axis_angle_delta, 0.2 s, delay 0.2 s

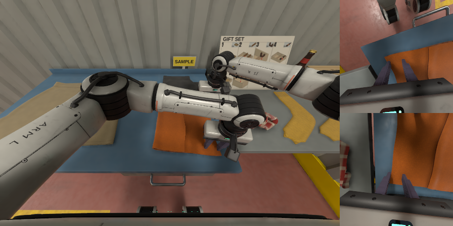R 561 -193 836, 0 0 -100, 8 100 0, 40. L 356 -176 837, 14 -2 -99, 18 98 0, 40. Base. Head 0 49. Camera 148 0 1282, 66 0 -75, 0 -100 0

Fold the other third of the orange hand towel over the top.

right position: 0.0 0.5 0.3; rotation: -0.61 0.79 0.07 0.1; gripper: 4.0
left position: 0.0 0.0 -0.1; rotation: 0.12 0.99 -0.07 0.1
head: 0.1 0.0
